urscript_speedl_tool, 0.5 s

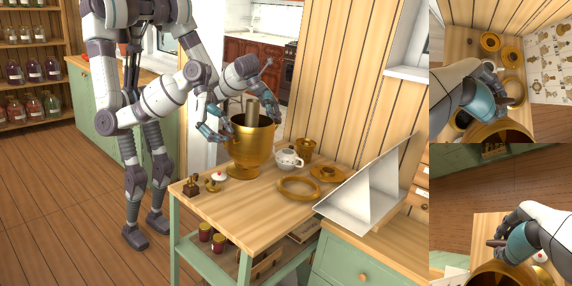R 66 454 1031, 81 54 -24, -58 64 -50, 12, tips 21 43 152, 34 77 154, 9 73 154. L 260 455 1199, 13 54 -83, -57 -65 -51, 13, tips 21 -42 152, 33 -76 155, 10 -74 155. Base. Camera 708, 2 43 90, 100 -5 0

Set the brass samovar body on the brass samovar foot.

speedl(in_tool([-0.122, -0.085, -0.051, -0.02, 0.01, 0.01]), a=5) # right
rq_move(255) # right
set_thumb([0.000, 0.000, 0.000]) # right
set_index([0.000, 0.000, 0.000]) # right
set_middle([0.000, 0.000, 0.000]) # right
speedl(in_tool([-0.032, -0.062, -0.140, -0.01, 0.00, 0.00]), a=5) # left
rq_move(255) # left
set_thumb([0.003, -0.001, 0.000]) # left
set_index([0.000, 0.000, 0.000]) # left
set_middle([0.000, 0.000, 0.000]) # left
set_base([0.000, 0.000, 0.000])
